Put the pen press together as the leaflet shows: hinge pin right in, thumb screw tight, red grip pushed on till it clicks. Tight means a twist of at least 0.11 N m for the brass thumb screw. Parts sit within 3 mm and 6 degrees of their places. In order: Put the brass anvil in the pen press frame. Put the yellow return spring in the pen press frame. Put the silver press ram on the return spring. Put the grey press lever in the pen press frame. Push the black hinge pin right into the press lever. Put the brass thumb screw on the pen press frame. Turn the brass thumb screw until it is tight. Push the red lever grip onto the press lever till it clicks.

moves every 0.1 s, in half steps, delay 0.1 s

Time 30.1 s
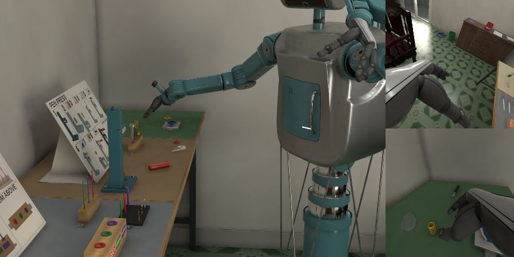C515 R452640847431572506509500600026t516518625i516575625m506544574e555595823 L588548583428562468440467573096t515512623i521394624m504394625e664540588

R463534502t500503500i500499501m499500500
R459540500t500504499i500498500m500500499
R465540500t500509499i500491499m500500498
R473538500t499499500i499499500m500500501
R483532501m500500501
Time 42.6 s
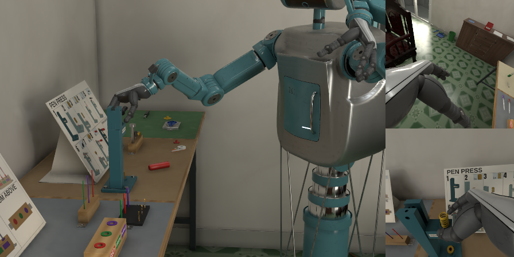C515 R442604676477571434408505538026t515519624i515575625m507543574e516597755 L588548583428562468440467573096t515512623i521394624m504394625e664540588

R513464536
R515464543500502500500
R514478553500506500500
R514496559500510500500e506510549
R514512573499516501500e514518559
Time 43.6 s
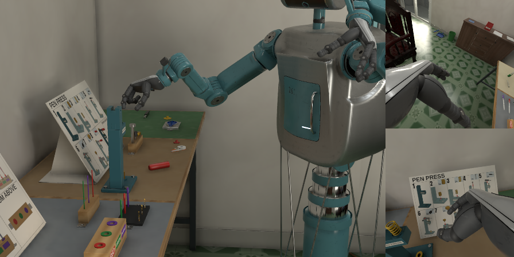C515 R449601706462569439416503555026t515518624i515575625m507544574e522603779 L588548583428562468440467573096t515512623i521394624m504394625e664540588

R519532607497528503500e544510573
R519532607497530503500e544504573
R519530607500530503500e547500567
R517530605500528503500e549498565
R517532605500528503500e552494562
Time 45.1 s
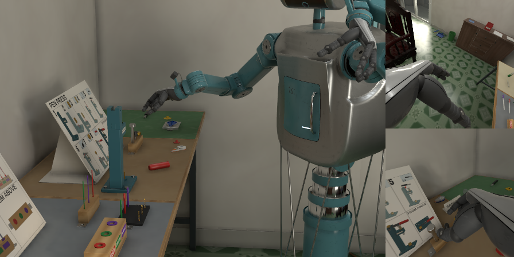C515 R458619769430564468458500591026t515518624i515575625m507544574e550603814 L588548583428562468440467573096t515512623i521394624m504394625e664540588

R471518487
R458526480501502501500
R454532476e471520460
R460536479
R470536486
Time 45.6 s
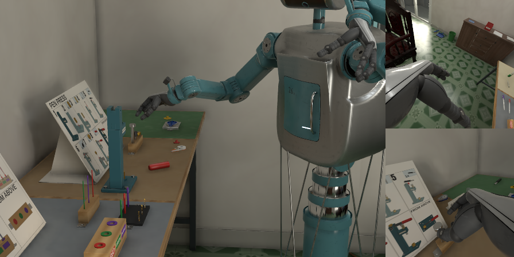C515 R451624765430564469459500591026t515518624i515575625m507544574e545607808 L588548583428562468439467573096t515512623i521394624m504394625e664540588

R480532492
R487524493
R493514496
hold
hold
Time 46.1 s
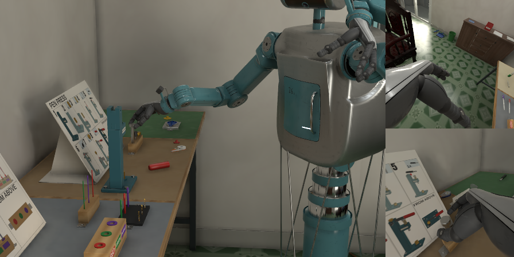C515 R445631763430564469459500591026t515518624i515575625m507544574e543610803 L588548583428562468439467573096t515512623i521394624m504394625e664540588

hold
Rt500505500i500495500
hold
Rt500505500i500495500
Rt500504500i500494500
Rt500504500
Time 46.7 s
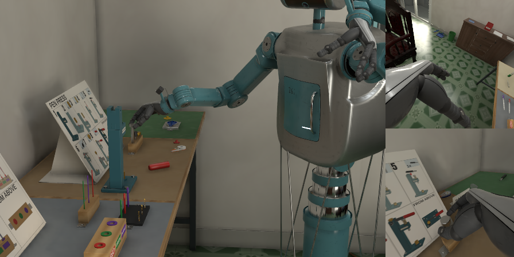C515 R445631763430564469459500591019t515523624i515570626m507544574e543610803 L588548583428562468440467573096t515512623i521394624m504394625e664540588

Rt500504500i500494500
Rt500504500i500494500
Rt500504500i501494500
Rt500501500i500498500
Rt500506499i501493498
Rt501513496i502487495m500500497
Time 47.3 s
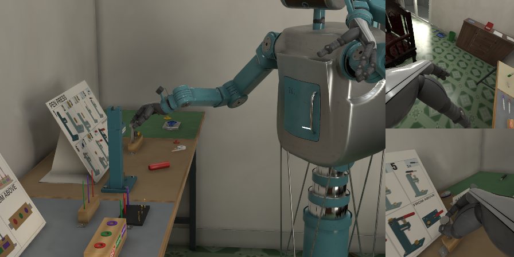C515 R445631763430564469459500591011t515527625i516563626m507544574e543610803 L588548583428562468440467573096t515512623i521394624m504394625e664540588

Rt501519494i503482493
Rm500500497
R500498500m499497500
hold
hold
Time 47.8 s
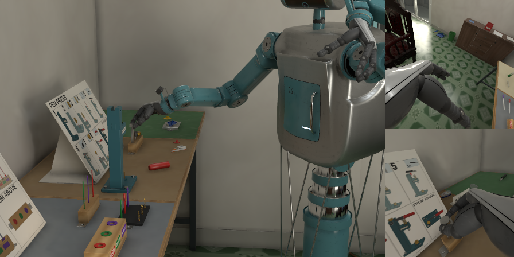C515 R445631763430564469459500591009t515529624i516561625m507543571e543610803 L588548583428562468440467573096t515512623i521394624m504394625e664540588

Rt502517495m500498501
Rm500498502
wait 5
R500486500
R500472500
R500462500
R500460500e488484508
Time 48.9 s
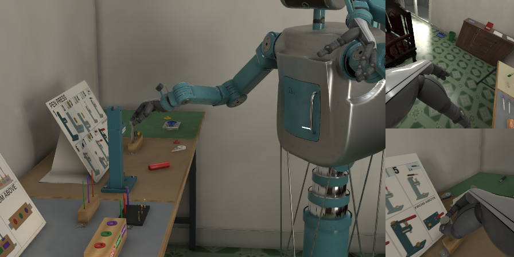C515 R445627763430564469459500591007t515529624i516561625m506539574e543609803 L588548583428562468440467573096t515512623i521394624m504394625e664540588

R501454499
R500448494500498500500
R499450477500494500500
R498454460500490500500
R497452438500484500500
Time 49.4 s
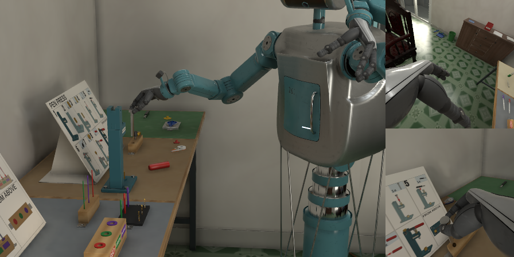C515 R445615760431564467457500590007t515529624i516561625m506539574e539606803 L588548583428562468440467573096t515512623i521394624m504394625e664540588

R495448422499480499500e462492465
R496442412499478499500e456488457
R496440407500476500500e456488451
R496440404500476500500e455486445
R496440404500474500500e455484442
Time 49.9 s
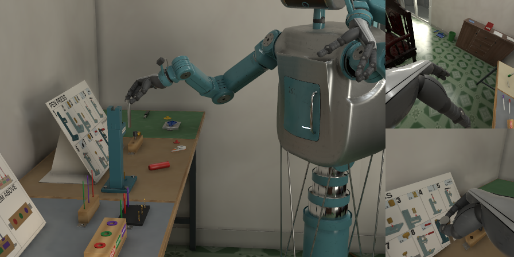C515 R444601738438564455441500581007t515529624i516561625m506539574e529604793 L588548583428562468439467573096t515512623i521394624m504394625e664540588

R496438404497474500500e457480441
R496438404497476500500e459476438
R496438404499476501500e462470435
R496438404500476500500e463468434
R495438405500474500500e466464433
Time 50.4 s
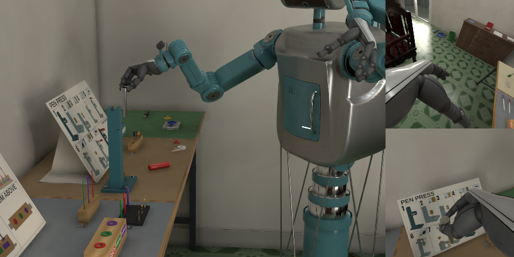C515 R444586713449564442425500566007t515529624i516561625m506539574e518598777 L588548583428562468439467573096t515512623i521394624m504394625e664539588

R496440407499476499500e469460433
R496442410497476500500e475458436
R496448412499478501500e480460439
R497462415499480501500e488464442
R497478421499482501500
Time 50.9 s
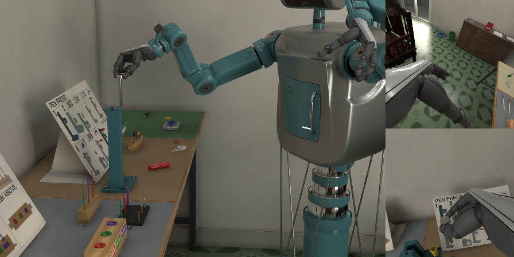C515 R443572691462564434414501551007t515529624i516561625m506539574e510588760 L588548583428562468439467573096t515512623i521394624m504394625e665539588

R497492438500486500500
R498500458500490500500
R498500479
hold
hold
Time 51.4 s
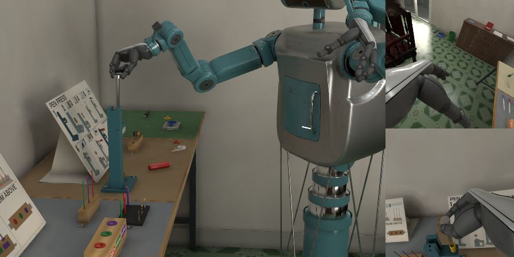C515 R443570676470564430409501541007t515529624i516561625m506539574e510583751 L588548583428562468439467573096t515512623i521394624m504394625e664540588

R501500501
hold
R501506501499500499500
R501514501496500499500
R501518501
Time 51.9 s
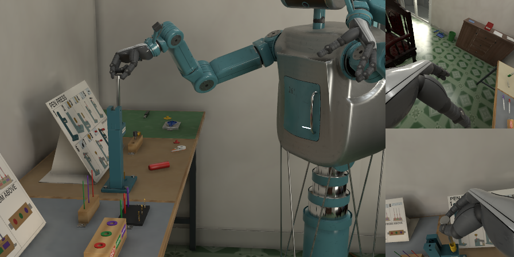C515 R443570676470564429409501541007t515529624i516561625m506539574e510584751 L588548583428562468440467573096t515512623i521394624m504394625e664540588

R501518501
R500516500
R500514500
R500510500
hold
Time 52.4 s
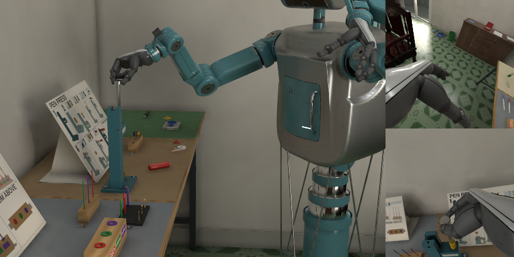C515 R443574676470563428409502541007t515529624i516561625m506539574e511587752 L588548583428562468440467573096t515512623i521394624m504394625e664540588

hold
hold
R501516499
R501530499
R500538500
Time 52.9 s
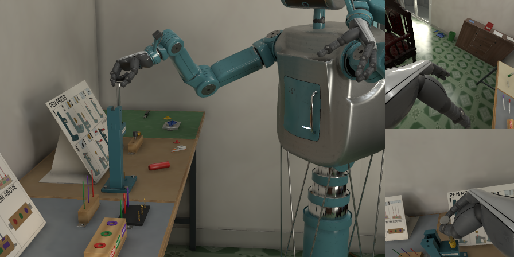C515 R443577676470563428409502541007t515529624i516561625m506539574e511588752 L588548583428562468440467573096t515512623i521394624m504394625e664540588

R499534501
R501536501
R503540500e508518512
R500552500
R500558500
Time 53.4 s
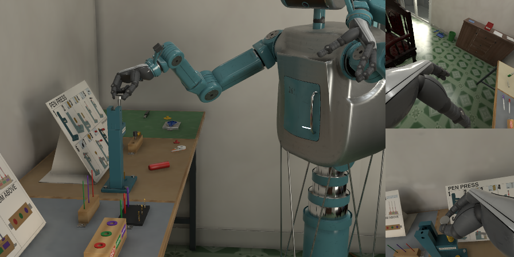C515 R443587676470563428409502541007t515529624i516561625m506539574e514593754 L588548583428562468440467573096t515512623i521394624m504394625e664540588

R500552500
R500536500
R500518500
hold
hold
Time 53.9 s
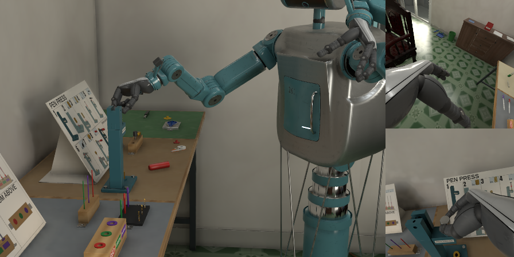C515 R443597676470563428409502541007t515529624i516561625m506539574e517598756 L588548583428562468440467573096t515512623i521394624m504394625e664540588

Rt501509498i501491497m500499501
Rt500499500i500499500m501500500
Ri500501500m500500499
Rt500499500i500502500m500500499
Rt500498500i500502500
Rt500497500i500502500
Rt500492500i500510500m500502500
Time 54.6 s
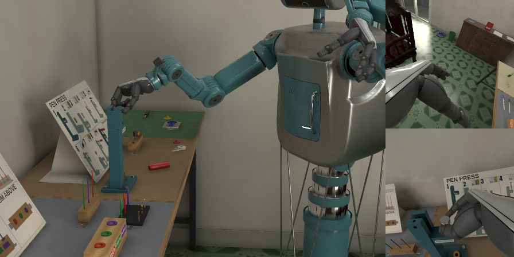C515 R443597676470563428409502541011t515526624i516564625m506539574e517598756 L588548583428562468440467573096t515512623i521394624m504394625e664540588

Ri499511500
Rm500503501
Ri500503500m500502500
Rm500502500
hold
R503496506
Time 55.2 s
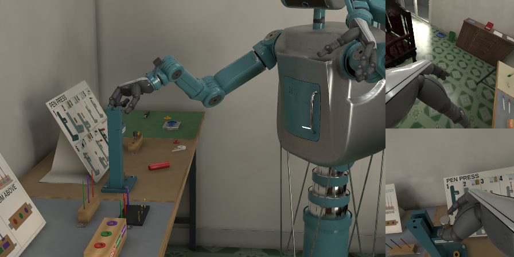C515 R443597676470563428409502541025t515519624i515575626m506543574e517598756 L588548583428562468440467573096t515512623i521394624m504394625e664540588

R506488514
R511478526
R514468535
R514468535
R511476529
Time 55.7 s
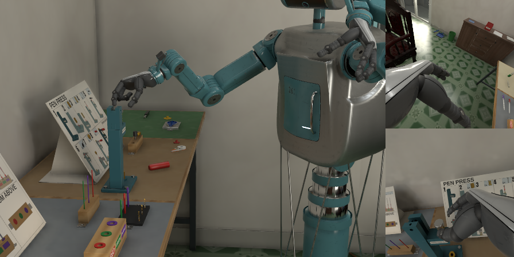C515 R445592682470563428409502541026t515518624i515575626m506543574e516598760 L588548583428562468440467573096t515512623i521394624m504394625e664540588

R508486518
hold
hold
hold
Ri500502500m500501501
Rt500493501i501509501m499501512
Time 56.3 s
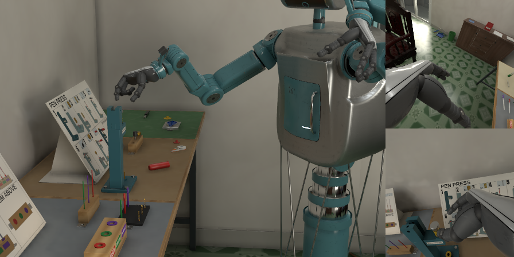C515 R447589685470563428409502541026t515518624i515575626m506543574e516598763 L588548583428562468440467573096t515512623i521394624m504394625e664540588

Rt500482501i504517501m498510532
Rt500474500i505525500m499538547
Rt501477498i506522498m501560538
Rt500485497i505513497m502545519
Ri503505499m502527502
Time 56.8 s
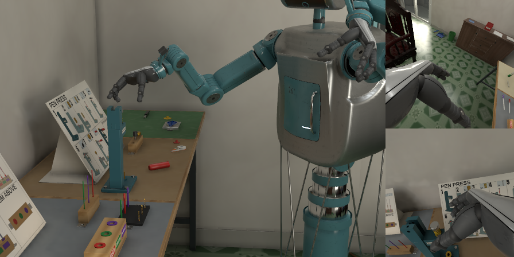C515 R447589685470563428409502541089t515492624i521603625m505588626e516598763 L588548583428562468440467573096t515512623i521394624m504394625e664540588

Rm501512499
Rt500499500i501501500
Rm500504500
hold
R500500508501498499500t500510502i500496501m500495500e496496513
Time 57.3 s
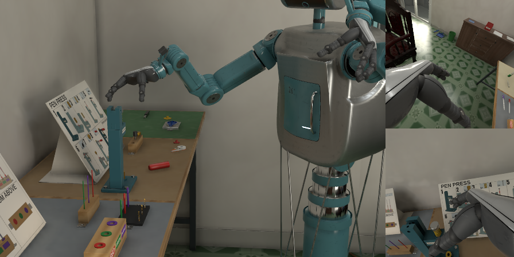C515 R447589685470563428409502541096t515487623i524606624m507606625e516598763 L588548583428562468440467573096t515512623i521394624m504394625e664540588

R502502524t500512501i500490501m500489500e498496528
R503506547506496500500t500511501i500488501m500488500
R506510571510492498500t500511500i500488500m500488500
R509512590513490498500t500512500i500489500m500488500
R511514603515488498500t500512500i500489500m500488500
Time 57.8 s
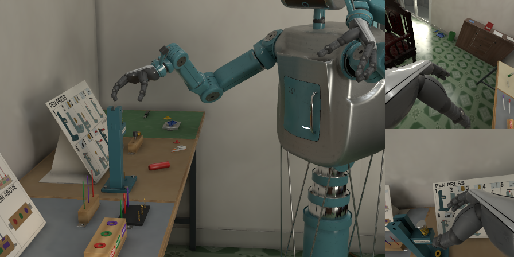C515 R448591696473567430407501537074t515503625i524591626m507592625e516598772 L588548583428562468440467573096t515512623i521394624m504394625e664540588

R512516609515488498500t500511500i500489500m500488500
R509516611515488498500t500511500i500489500m500488500
R510516613515488498500t500510500i500488500m500488500e535470603
R512516611515488498500t500509500i500494500m500495500e541460603
R512516611515488498500t500502500i500494500m500495500
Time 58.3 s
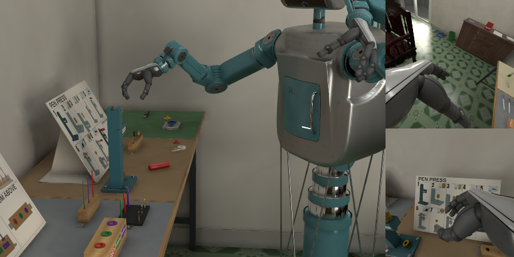C515 R451595722480575437404498528042t515518625i524575626m507574626e524594797 L588548583428562469440467573096t515512623i521394624m504394625e664540588

R510516610515488498500t500503500m500497500
R509514606514488497500t500501499i500497499
R510514596514490497500t501508499i500495499m500496499
R509510579513492498500t500501500i500499500m500499500
R505508556508494500500t500505499i500498500m500497499
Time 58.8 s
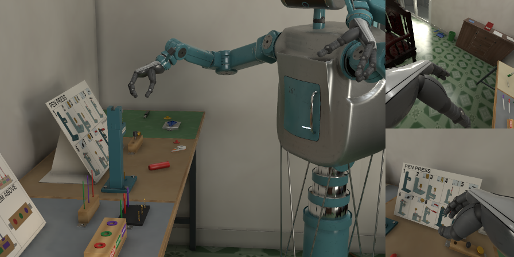C515 R454599752488584447401497517027t516526624i524567625m507568625e536581820 L588548583428562468440467573096t515512623i521394624m504394625e664540588

R501504534506496500500t499498500i500502500m500501500
R502504515
hold
R500500500
hold
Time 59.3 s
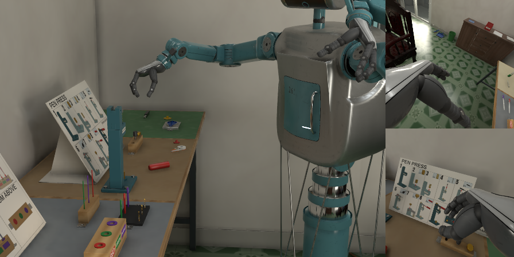C515 R455600758490586449401496514029t515525624i524569625m507568625e541574825 L588548583428562468440467573096t515512623i521394624m504394625e664540588

hold
hold
B503495497
B509486491
B516475483
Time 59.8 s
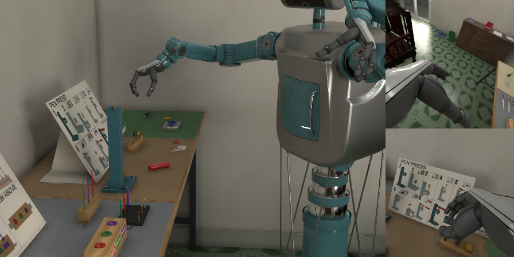C515 R454600760489586450401496515029t515525624i524569625m507569625e540574825 L587548583428562469440467573096t515512623i521394624m504394625e663540588

B523466477
B528458472
B531452468
B533448465
B534446464
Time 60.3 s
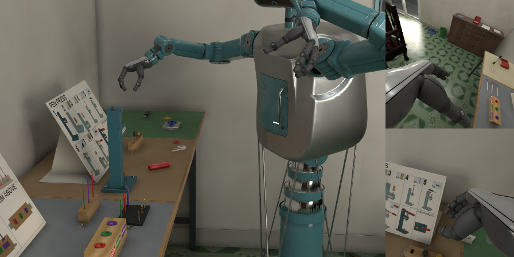C515 R440600787485586451403496523029t515525624i524569625m507569625e531574845 L556548599426562475447467578096t515512623i521394624m504394625e633540598

B533447465
B531450467
B528456470
B524463475
B518472481
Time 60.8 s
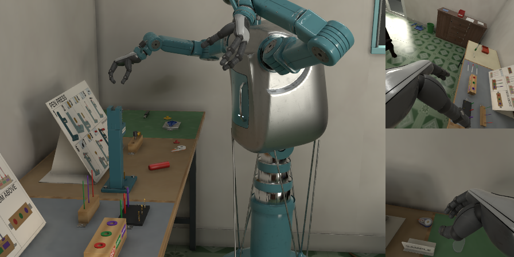C515 R422601832478586453407497537029t515525624i524569625m507569625e522574875 L512548631423562486458467585096t515512623i521394624m504394625e591540616

B512482488
B505493494
hold
hold
hold
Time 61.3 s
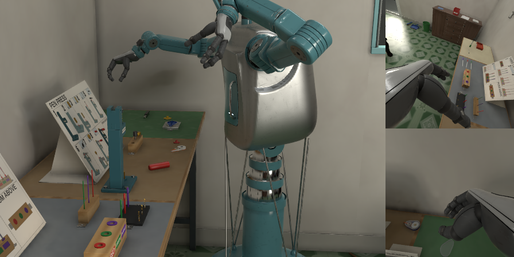C515 R420600842477586454408496540029t515525624i524569625m507569625e520574884 L503548638423562488460467586096t515512623i521394624m504394625e578539623

hold
hold
hold
R506506514503498499500
R511516531504496497500
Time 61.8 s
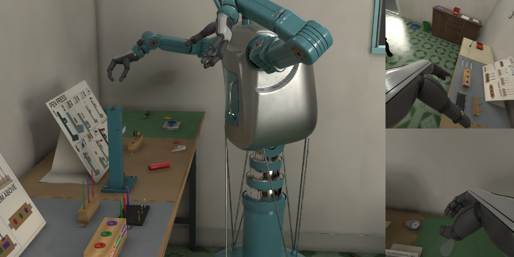C515 R420600842477586454408496539029t515525624i524569625m507569625e520574884 L503548638423562488461467586096t515512623i521394624m504394625e578540623

R518526548506494497500
R524534562508492497500
R529542578511492497500
R533546587512492495500
R534546590513490496500
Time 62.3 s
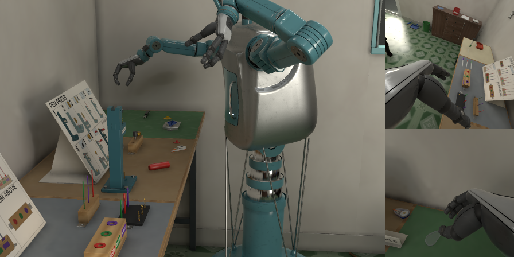C515 R426609858482589459406496534029t515525624i524569625m507569625e528576885 L503548638423562488461467586096t515512623i521394624m504394625e578540623

R534548590514490494500
R534548590514490494500
R534548590514490494500
R534548590513490496500
R534548590513490496500
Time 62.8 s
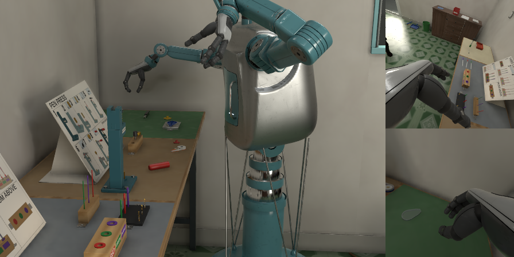C515 R435621882489594468403497525029t515525624i524569625m507569625e535584884 L503548638423562488461467586096t515512623i521394624m504394625e578540623

R534548590514488494500
R532546589514490494500
R530542581512490495500
R526536568511492497500
R519526550508494497500
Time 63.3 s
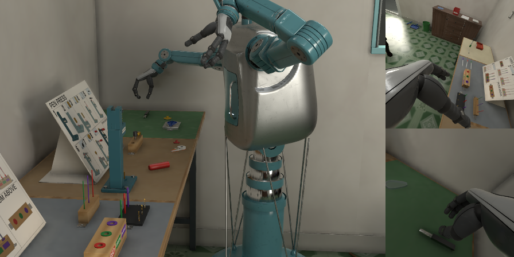C515 R444633905496597477401499515029t515525624i524569625m507569625e535586883 L503548638423562488461467586096t515512623i521394624m504394625e578540623

R512518533505496498500
R506508519
R502504505503500499500
hold
hold
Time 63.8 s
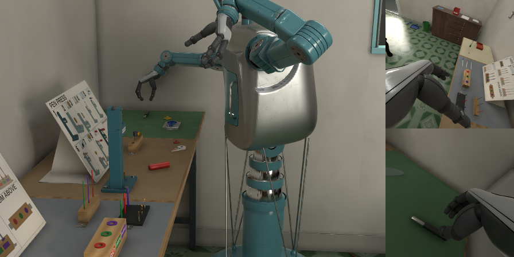C515 R446636911497598481401500513029t515525624i524569625m507569625e533586883 L503548638423562488461467586096t515512623i521394624m504394625e578540623

hold
hold
hold
R501500498
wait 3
R500514496
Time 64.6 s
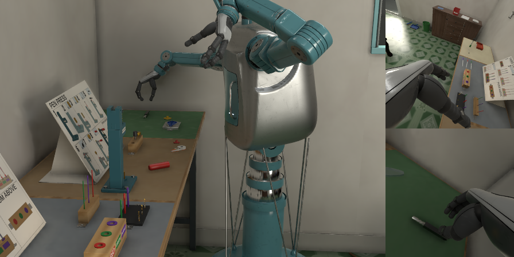C515 R447636911497598481401500513029t515525624i524569625m507569625e534586883 L503548638423562488461467586096t515512623i521394624m504394625e578540623

R500532491500498500500
R500550487500496500500
R499558484500496500500
R500556487
R500548491500498500500
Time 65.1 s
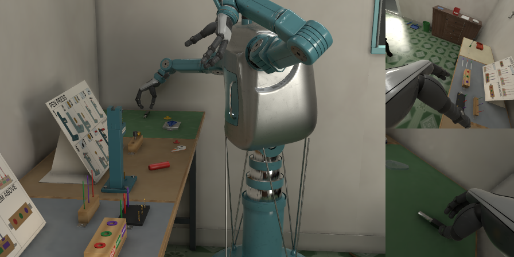C515 R447647908498598481401500511029t515525624i524569625m507569625e533590881 L503548638423562488461467586096t515512623i521394624m504394625e578540623

R500538496
R499528497e491506495
R499516497
hold
Rm500501501
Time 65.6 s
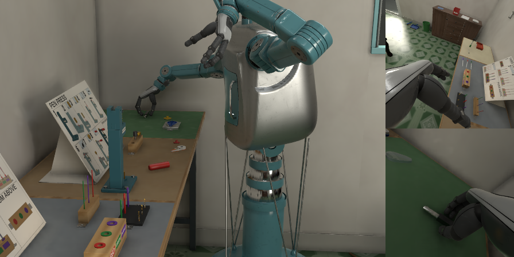C515 R446654907498598481400500510029t515525624i524569625m507568625e531593879 L503548638423562488461467586096t515512623i521394624m504394625e578540623

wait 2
R502506501t500504501i500496501m500496501
R502508501498502499500i500496500
R502508501t500504500i500495500m500496500
Rt500506500i500494500m500495500
R504510500499500497500t500506500m500495500
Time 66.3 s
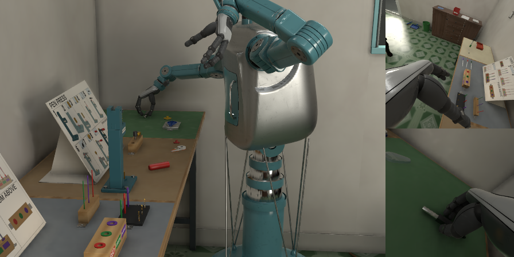C515 R446654907497598481401499511022t515529625i524564625m507566625e531593879 L503548638423562488461467586096t515512623i521394624m504394625e578540623

Ri500495500
Rt500500499i500494500m499494500
Ri500494500
Rt500498500i500494500m499494500
Ri500500499m500494499
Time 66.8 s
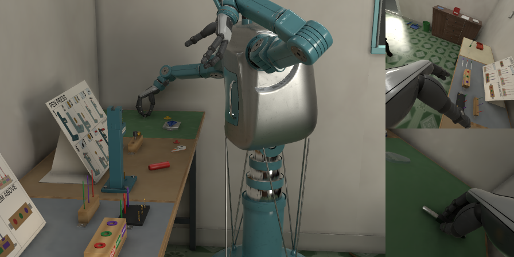C515 R446654907497598481401499511013t515532624i524557626m507562626e530593879 L503548638423562488461467586096t515512623i521394624m504394625e578540623

Rm500494499
Rm500494500
hold
R505500498m500495500
R504484497m500494500
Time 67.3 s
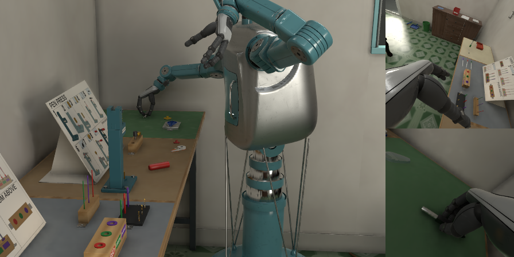C515 R446654907497598481401499511012t515530625i524557625m507557626e530593879 L503548638423562488461467586096t515512623i521394624m504394625e578540623

R503462499t500506499i499499500m499498499
R503440499500498500500t501516495i499495498m499495496
R516440495500492500500t502520494i498492498m499493496
R533450488498486499500t502517494i498492497m499493496
R552452478498478499500t499493503i501503502m500502502
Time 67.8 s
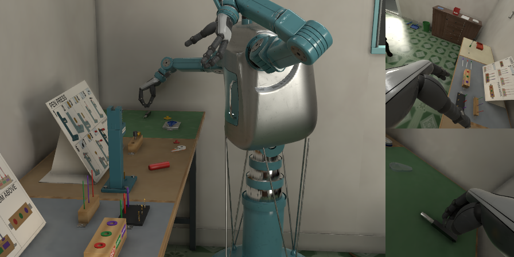C515 R449643906499598481400500507000t516543621i523553624m506550623e535589882 L503548638423562488461467586096t515512623i521394624m504394625e578540623

R569446471498472499500t499496503i501499501m501501502
R582438468498466499500t499497502
R587436467499462497500t500502501i500496500
R588436465499460497500t500503500i500498500
R588434465496462498500t501509497i499496498m499495498
